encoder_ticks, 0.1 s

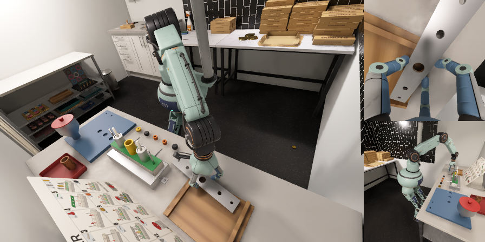R joints -49 52 74 -11 53 -117, 377 450 833, -1 -8 -100, -99 13 0, 54, tips 0 -43 147, 25 18 145, -26 17 145. Torso joints 271. Base. Camera 633 653 1397, -54 -53 -65, -58 79 -17
1489,2644,2887,1926,2650,722,54,0,-43,147,25,18,145,-26,17,145,271,0,0,2048

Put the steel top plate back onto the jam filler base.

1493,2610,2925,1940,2619,705,39,0,-20,141,21,2,141,-22,3,141,271,0,0,2048
